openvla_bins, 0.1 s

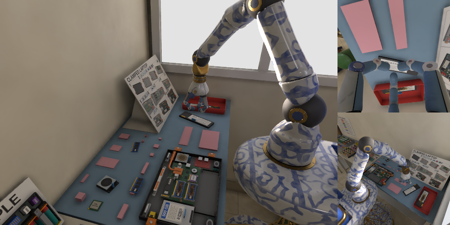R 136 -12 1027, 0 86 50, -55 -42 72, 19, tips 0 -18 132, 15 9 132, -15 9 133. Base. Camera 1401, 0 -87 -50

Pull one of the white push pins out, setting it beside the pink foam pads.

122 138 110 128 114 120 35 128 128 128 128 128 128 128 128 128 128 128 128
